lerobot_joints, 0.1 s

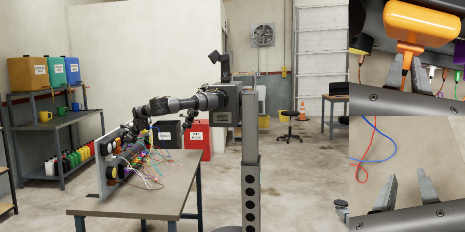R joints 90 53 -117 128 -56 -44 -24, 477 -320 987, 50 0 -87, 0 -100 0, 33. L joints 94 53 -107 99 -52 -28 -44, 639 399 1056, 58 7 -81, 12 -99 0, 15. Torso joints 857. Base. Camera -301 2064 1584, 33 -93 -17, -95 -32 -5
{"right_j1.pos": 90.1, "right_j2.pos": 53.0, "right_j3.pos": -116.7, "right_j4.pos": 128.5, "right_j5.pos": -56.5, "right_j6.pos": -44.1, "right_j7.pos": -23.9, "right_grip.pos": 30, "left_j1.pos": 93.5, "left_j2.pos": 53.5, "left_j3.pos": -106.6, "left_j4.pos": 99.3, "left_j5.pos": -52.3, "left_j6.pos": -27.7, "left_j7.pos": -43.8, "left_grip.pos": 13, "t1.pos": 857.2, "forward.pos": 0.0, "left.pos": 0.0, "turn_left.pos": 0.0}

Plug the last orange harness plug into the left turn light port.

{"right_j1.pos": 90.0, "right_j2.pos": 52.5, "right_j3.pos": -116.5, "right_j4.pos": 127.4, "right_j5.pos": -56.2, "right_j6.pos": -43.4, "right_j7.pos": -24.4, "right_grip.pos": 30, "left_j1.pos": 92.7, "left_j2.pos": 52.3, "left_j3.pos": -106.4, "left_j4.pos": 95.8, "left_j5.pos": -50.1, "left_j6.pos": -27.2, "left_j7.pos": -46.1, "left_grip.pos": 7, "t1.pos": 857.1, "forward.pos": 0.2, "left.pos": 0.0, "turn_left.pos": 0.0}
